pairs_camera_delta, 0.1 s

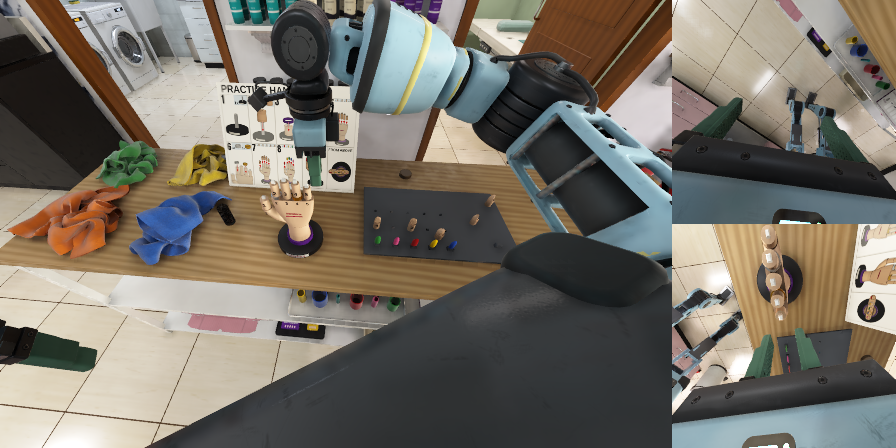R -39 -101 446, 1 63 78, -2 -78 63, 31. L -329 165 226, 0 63 78, 91 -32 26, 110. Base. Head -24 51. Camera 1312, 0 -63 -78

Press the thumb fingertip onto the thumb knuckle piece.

R: position x=+46 y=+12 z=+17 rotation rx=-0.5 ry=-2.5 rz=-3.1 | L: position x=+0 y=+0 z=+0 rotation rx=+0.0 ry=+0.0 rz=+0.0
